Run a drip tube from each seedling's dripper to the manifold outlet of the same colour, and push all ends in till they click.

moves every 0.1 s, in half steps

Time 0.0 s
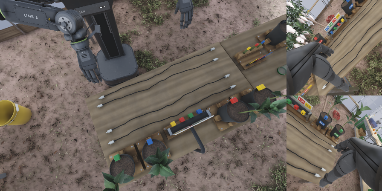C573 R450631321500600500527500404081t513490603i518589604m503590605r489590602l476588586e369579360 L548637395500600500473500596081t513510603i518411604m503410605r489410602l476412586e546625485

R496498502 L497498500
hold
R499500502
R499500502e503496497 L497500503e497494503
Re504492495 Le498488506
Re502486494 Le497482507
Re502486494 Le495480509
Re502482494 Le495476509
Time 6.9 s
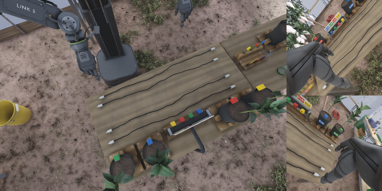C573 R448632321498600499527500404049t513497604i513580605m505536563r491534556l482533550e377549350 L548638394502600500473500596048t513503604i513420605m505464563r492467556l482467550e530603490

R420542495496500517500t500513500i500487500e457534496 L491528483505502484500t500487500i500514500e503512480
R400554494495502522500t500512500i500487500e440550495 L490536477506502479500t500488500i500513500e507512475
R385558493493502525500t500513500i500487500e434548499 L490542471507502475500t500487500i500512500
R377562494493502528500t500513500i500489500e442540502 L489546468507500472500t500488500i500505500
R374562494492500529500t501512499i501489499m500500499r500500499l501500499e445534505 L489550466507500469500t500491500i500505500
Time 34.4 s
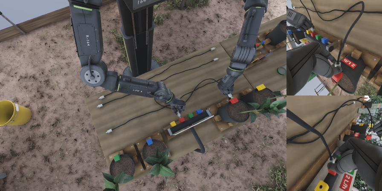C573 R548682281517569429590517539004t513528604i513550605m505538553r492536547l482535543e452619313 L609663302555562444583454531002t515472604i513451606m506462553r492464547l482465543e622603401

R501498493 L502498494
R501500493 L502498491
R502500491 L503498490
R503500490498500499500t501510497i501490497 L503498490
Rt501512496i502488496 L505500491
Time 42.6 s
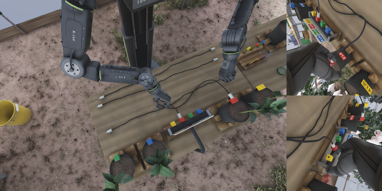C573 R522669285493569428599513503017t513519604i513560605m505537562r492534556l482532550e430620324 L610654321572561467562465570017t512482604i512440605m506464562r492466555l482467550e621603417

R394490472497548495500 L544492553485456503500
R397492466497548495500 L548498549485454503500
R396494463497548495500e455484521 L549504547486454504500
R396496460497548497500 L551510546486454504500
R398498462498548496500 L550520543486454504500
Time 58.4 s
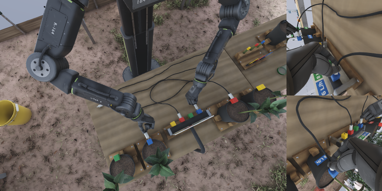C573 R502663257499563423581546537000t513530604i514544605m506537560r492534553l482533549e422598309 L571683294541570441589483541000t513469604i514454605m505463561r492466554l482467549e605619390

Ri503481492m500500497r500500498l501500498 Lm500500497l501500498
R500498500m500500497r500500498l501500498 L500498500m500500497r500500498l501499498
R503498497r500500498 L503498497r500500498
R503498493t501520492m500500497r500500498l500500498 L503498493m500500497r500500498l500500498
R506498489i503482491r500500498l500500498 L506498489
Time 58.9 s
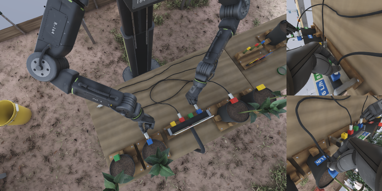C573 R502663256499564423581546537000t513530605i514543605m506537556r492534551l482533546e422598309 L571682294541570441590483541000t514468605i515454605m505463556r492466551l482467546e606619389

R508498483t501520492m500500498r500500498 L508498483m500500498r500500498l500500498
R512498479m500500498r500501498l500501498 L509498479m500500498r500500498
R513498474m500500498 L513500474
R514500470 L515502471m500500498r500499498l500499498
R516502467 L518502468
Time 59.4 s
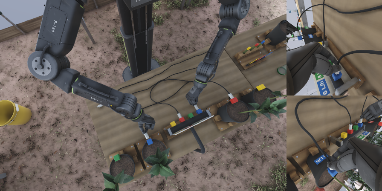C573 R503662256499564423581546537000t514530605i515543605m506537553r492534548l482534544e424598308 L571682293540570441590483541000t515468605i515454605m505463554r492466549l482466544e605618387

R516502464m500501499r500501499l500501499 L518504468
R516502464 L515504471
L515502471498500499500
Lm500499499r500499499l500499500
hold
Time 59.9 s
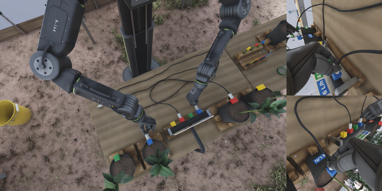C573 R504662255499564423581546537000t514530604i515543605m506538553r492535547l482535543e425599307 L572682292540570441590483541000t516468605i515455605m505462553r492465547l482465543e605617385

hold
R508502478t501517494i502484493m500500501r499501500 L512502479t498484493i501515493m500500501r500499501
R504502485t500506498i500497498m500499504r500499501l500500502 L508502486t498495497i500504497m500501504r500501502l500500501
R502500491t499494500i498511500m500500506r500499505l501498506 L505500494t496508500i498491500m500502507r500501505l500501503
R501498498t499489500i498516500m500499508l500499505 L501498498t496512500i497486500m500500506r500502507l501502504
R495492509t498487500i498517500l500499503 L498486506t496514500i497484501m500500505l500501503
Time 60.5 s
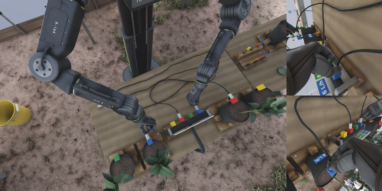C573 R504662255499564423581546537003t514526604i515546604m506537559r492534551l482533547e424598308 L572682292541570441590483541004t514474604i515451604m505464558r492466552l482466546e606618387

R490484522498500499500t498490500i497519501r500500502l500500501 L493474518i497485501m500500504
R479478542497508497500t499497500i498508500r500500502l500500501 L491454534500492500500t499504500i498496500l500500501
R468468556495518493500i499500500 L490434548497484500500t500500501i499501500r500500501l501501503
R456466562495530491500i500497500r500500502l500500501 L494420559496470502500t500499500i500503500
R447468563494538488500t500501500i501497500 L503414569494462501500e503512569
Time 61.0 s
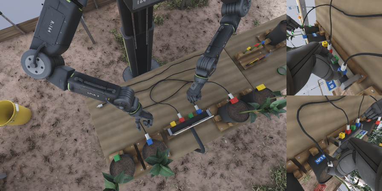C573 R499658261495562422585544530018t512518604i512562605m506537562r492534554l482533549e417597312 L571673298544570444587483547018t512482605i512439605m505464562r492467555l482467549e607619394

R440474559496544486500 L517418578494454501500t500499500
R434476557494546485500l501499501 L531424586494452501500
R428480555494548485500 L543434593493450502500
R423484554493546487500 L549444598493450502500
R422488553493546487500 L558456600494450501500
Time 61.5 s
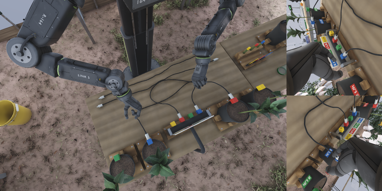C573 R486654272478561424593537503017t512519604i513560605m506537562r492534555l482532550e405594322 L576659313558569456570486570017t512481605i513440605m505464562r492467556l482467550e609619411

R420492549493546487500 L565466598494450501500
R420494546494548485500 L571476597494450501500
R418498542494548485500 L575484596494450501500
R416502541494548485500 L577492595494450501500
R415506539493546487500 L580498595496450499500
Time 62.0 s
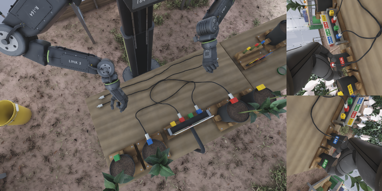C573 R468653282459561432591525468017t512519604i513560605m506537562r492534555l482532550e398587329 L591653335569568477539491592017t512481605i513440605m505464562r492467556l482467550e611613428

R416514541493546487500 L581506593496450499500e517450562
R418522539494546488500 L581512593494450501500
R422534537496548486500 L581520591494450501500
R427544534494548485500 L581530591494450501500
R432556530493548487500 L576544587494450501500
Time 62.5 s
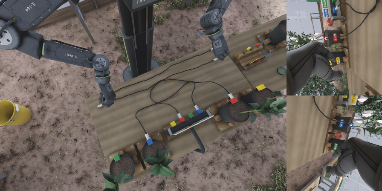C573 R451658290445564446578515439017t512519604i513560605m506537562r492534555l482532550e394582332 L607655354573569499506495600017t512481605i513440605m505464562r492467556l482467550e614603440

R440566527493546487500 L573558582494450501500e483492537
R451574522494546488500e512556520 L565574573494450501500e452528541
R459582519496546486500e517566521 L558588565497450500500e429554538
R470584515496544486500e524572522 L547598553497452500500e422568524
R480582509494542488500e526576531 L536600542497456500500
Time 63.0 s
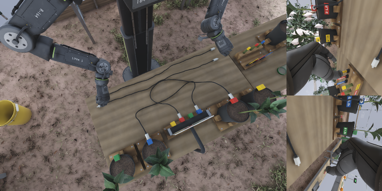C573 R440673294437568462555505417017t512519604i513560605m506537562r492534555l482532550e397593337 L620670369569570521472499596017t512481605i513440605m505464562r492467556l482467550e605607447

R488574506496536489500e527574540 L523596526497464500500
R492568504496530492500e526570544 L513588516497472503500
R495560503e522558546 L508576509
R496554502498510496500e520548542 L503562505499492502500
R497536503e513532531 L502540504
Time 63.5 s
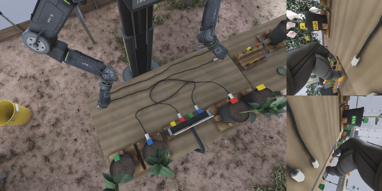C573 R438687295434570473539501408017t512519604i513560605m506537562r492534555l482532550e402607345 L624687373563571532455500589017t512481605i513440605m505464562r492467556l482467550e596617444

hold
L499506502
hold
hold
R492510504i500499500e501504511 L486510499500504500500t500498500i500501500
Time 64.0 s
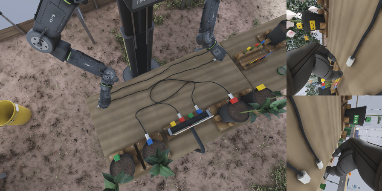C573 R438689296435571473538500408017t512519604i513560605m506537562r492534555l482532550e402609347 L623690373563571532455500589016t512481605i513440605m505464562r492467556l482467550e595619444

R482522506t501505499i501496499e502510522 L474520497500508500500t501493499i501506499m500500499r500499499l500500499
R481536508t500502500i500499500 L471534497500512500500t500498500i500502500m500499500r500499500l499500500
R485542506499502502500t500502500i500499500 L477540497500512500500t500496499i500504499l499500500
R492538504t500508499i500493499m500500499r500500499l500501499 L487540500500510500500t501491498i501509498m500500498r500500498l500500499
R497530503t500499500i500500501m499500501r500499500l500501500 L494532501t500501500i500500501m500500501r500501500l501500500
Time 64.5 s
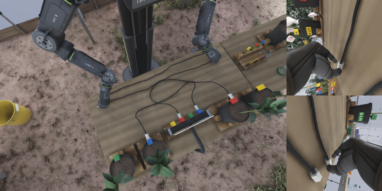C573 R435697297434570473537500407009t513525604i513555604m506537561r492534555l482533550e404612351 L619696372565570528461500592004t513473603i514448604m505463561r492466554l482467549e592621443

R500518503t500506499i500495499m499500500l500500499 L497520500i499497501m500500501r500500501
Rt500496501i500502501m500500501r500500501l500500501 Lt499506501i499495501
hold
R500500500
hold
Ri499501500
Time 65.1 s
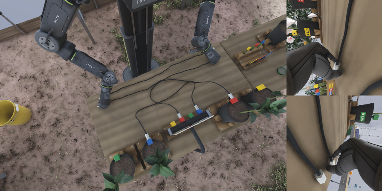C573 R435698297434570473537500407013t513521605i513557605m506536562r492534556l482533550e405613351 L619698372565571527462500593012t513478604i513443605m505463563r492466556l482467550e591622442

hold
hold
R500500500
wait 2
Rt500506500i500495500 Lt500495500i500504500
hold
Rt500506500i501494500 Lt500495500i500505500
Rt501506500i501494500 Lt500496500i500505500
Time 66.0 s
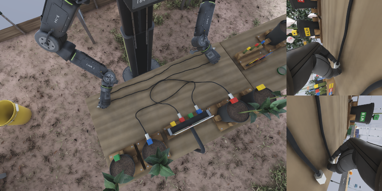C573 R435698297434570473537500407006t512526605i513553606m506536562r492534556l482533550e406614351 L619698372565571527462500592006t513474604i513447605m505463563r492466556l482467550e591622442

R499500502t501502500i501496500 Lt500496500i500503500
Rt501507497i501492497m500500499r500500499l500500499 Lt501495498i501506498m500500499r500500499
Rt501515494i502485494m500500497r500500497l500500498 Lt501488496i502513495m500500497r500500497l500500498
Rt502517493i503483493 Lt502482493i503519492
R500500500t501511497i502491497m500500497l501500498 Li503517493m500500497
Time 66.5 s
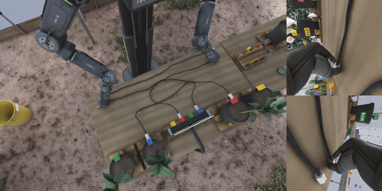C573 R435698297434570473537500407003t513528604i513550605m506537560r492534553l482533549e405613351 L619698372565571527462500592003t513472604i513450605m505463560r492466553l482467548e591622442

Rt501508498i501493498m500500497r500500498l501500498 Lt502481493m500500497r500500498l501500498
Rt501509497i501492497r500500498 Lr499500498
Rt501509498i501493498m500500497r500500498l500500498 Lm500500497r499500498l501500498
Rr500500498l500500498 Lr500500498l500500498
Rm500500497r500500498
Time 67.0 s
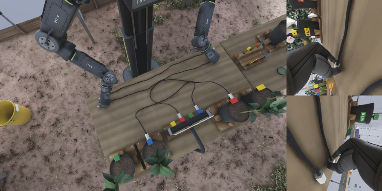C573 R435698297434570473537500407004t513528605i513551605m506537555r492534550l482533545e406614351 L619698372565571527462500592003t513472604i513450605m506463556r492466550l482467545e591622442

Rt501510497i501491497r500500498l500500498 Lm500500498r500500498l500500498
Rt501511496i502489496m500500498r499501498
Rt501509497i502491497m500501498l500501498 L501502498
Ri501493498 Lm500500498r500499498l500499499
Ri501492497r500501499
Rt501512496i501490496l500501499
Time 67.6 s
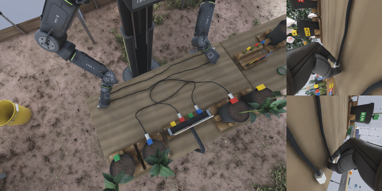C573 R435698297434570473537500407004t513527604i513551605m506538553r491535548l482534543e406614351 L619698372566571527462500592003t513472604i513450605m506463554r492466548l482467544e591622442

Rt501509498i501493498r500501499
Rr500501499
hold
R500498500i501492498 L500498500
R501484498 L500484500
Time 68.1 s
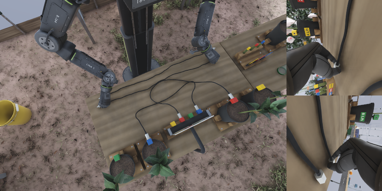C573 R435698297434570473537500407004t513528605i513551605m506538553r492536547l482535542e405614351 L619698372565571527462500592003t513472604i513450605m506463553r492465548l482466543e591622442

R500464497500498500500 L500468500500502500500
R502434494500492500500 L500450500504510498500
R503408490502482501500 L499440502508520496500
R505384484502470504500t500509497i502491497 L499430504515532494500
R509370482502460504500t500511496i502489496 L499424504519538492500
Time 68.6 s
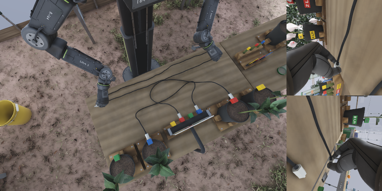C573 R436685295436570469545501411004t513528605i513551605m506538552r492536547l482535542e399604348 L619689372569569524470497595003t513472604i513450605m506463553r492465548l482466543e596616446

R522364479501454506500t500513495i502487495 L499420504519542492500
R539368480501452506500t500515495i502486495 L497418503519544492500
R569388481502450507500t501517494i503484494 L497418503519544492500e577410503
R596410482503450505500t501518493i503483493 L500418503520544491500
R619434485503452505500 L504418498520542491500
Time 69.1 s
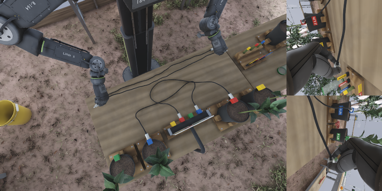C573 R445661290447569450571504430003t513529604i514550605m506538552r492536547l482535542e392583337 L619672372578562510500484599003t513472604i513450605m506463553r492465548l482466543e611600448

R632452488502452504500 L506420492522542492500
R637468495502450504500 L512424479520542491500
R639478499502450504500e537578496 L518432468519544492500
R641486503502448504500 L525444456519544492500
R640490507502448504500 L533456447521544493500
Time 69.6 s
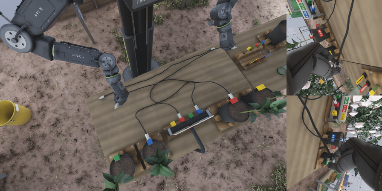C573 R473654289463568437590509457003t513529604i513550605m506538552r492536547l482535542e398595336 L622657367582557494528470591003t513472604i513450605m506463553r492465548l482466543e624580441

R636498512502448504500 L537470438522544492500
R634504518502448504500 L540482434520544491500
R631512518502448504500 L539492432519544492500
R629518519502448504500 L539498432519544492500
R626530516503448503500 L539506432519544492500
